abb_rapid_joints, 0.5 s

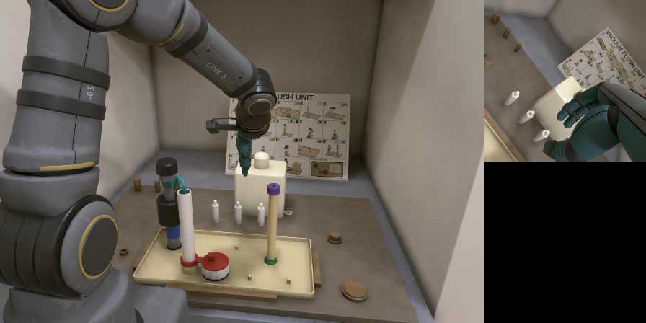R joints 6 14 -26 113 54 36 -79, 477 -149 221, 0 0 -100, 99 17 0, 28, tips 13 19 104, 18 60 105, 4 60 105. Torso joints 574. Base. Camera -222 -237 541, 91 12 -40, 13 -99 0
MoveAbsJ [5.8,14.1,-26.3,113.0,54.4,36.3,-79.5], vmax, fine, tool0;
g_MoveTo 28.3;
Set_thumb [12.9,19.0,104.3];
Set_index [17.7,59.8,105.1];
Set_middle [3.6,59.9,105.4];
Set_torso [573.7];
Set_base [0.0,0.0,0.0];

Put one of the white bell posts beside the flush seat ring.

MoveAbsJ [4.2,37.1,-15.3,99.5,70.8,33.6,-96.7], vmax, fine, tool0;
g_MoveTo 28.7;
Set_thumb [13.1,18.7,104.3];
Set_index [17.7,60.2,105.2];
Set_middle [3.6,60.0,105.4];
